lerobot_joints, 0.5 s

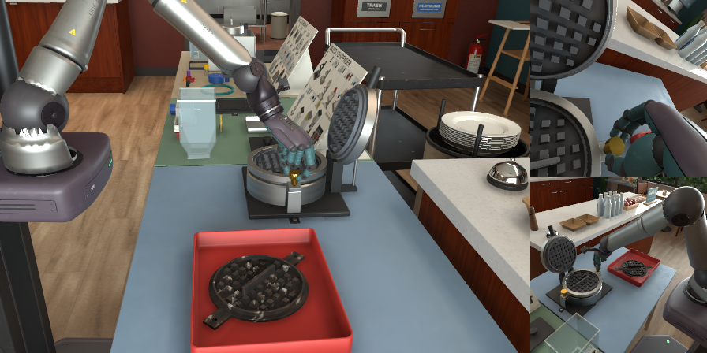R joints -55 42 -42 104 -10 22 68, 556 127 112, -1 2 -100, 84 -54 -1, 20, tips 15 30 124, 24 65 125, 6 65 125, -10 43 56, -22 42 51. Torso joints 636. Base. Camera 468 -865 581, 2 90 -44, 100 -1 2
{"j1.pos": -55.5, "j2.pos": 41.6, "j3.pos": -42.1, "j4.pos": 104.2, "j5.pos": -9.7, "j6.pos": 22.0, "j7.pos": 67.6, "grip.pos": 21, "thumb_x.pos": 15.5, "thumb_y.pos": 30.1, "thumb_z.pos": 124.1, "index_x.pos": 24.1, "index_y.pos": 65.1, "index_z.pos": 124.8, "middle_x.pos": 5.9, "middle_y.pos": 64.5, "middle_z.pos": 124.6, "ring_x.pos": -9.9, "ring_y.pos": 42.9, "ring_z.pos": 55.9, "little_x.pos": -21.7, "little_y.pos": 41.6, "little_z.pos": 51.0, "t1.pos": 636.1, "forward.pos": 0.0, "left.pos": 0.0, "turn_left.pos": 0.0}

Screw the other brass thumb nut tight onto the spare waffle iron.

{"j1.pos": -53.6, "j2.pos": 61.2, "j3.pos": -51.1, "j4.pos": 74.6, "j5.pos": 10.8, "j6.pos": 76.4, "j7.pos": 110.7, "grip.pos": 5, "thumb_x.pos": 16.5, "thumb_y.pos": 48.9, "thumb_z.pos": 117.8, "index_x.pos": 22.8, "index_y.pos": 58.2, "index_z.pos": 122.9, "middle_x.pos": 5.7, "middle_y.pos": 56.3, "middle_z.pos": 121.7, "ring_x.pos": -10.0, "ring_y.pos": 43.2, "ring_z.pos": 55.7, "little_x.pos": -21.2, "little_y.pos": 41.1, "little_z.pos": 51.4, "t1.pos": 636.0, "forward.pos": 0.1, "left.pos": 0.0, "turn_left.pos": 0.0}
